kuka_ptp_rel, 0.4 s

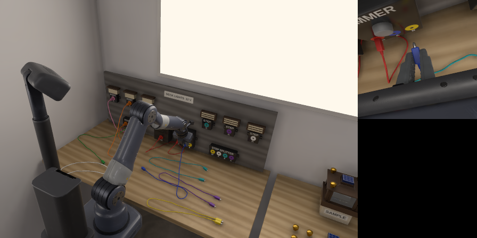R joints 8 44 74 7 35 -12, 676 -71 105, 48 0 -88, -1 -100 0, 12. Torso joints 425. Base. Camera -566 -613 1037, 79 38 -49, 45 -89 4

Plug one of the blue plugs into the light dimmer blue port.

PTP_REL {A1 -0.32, A2 0.43, A3 -0.58, A4 -1.18, A5 0.00, A6 1.23}
GRIP(0.1)
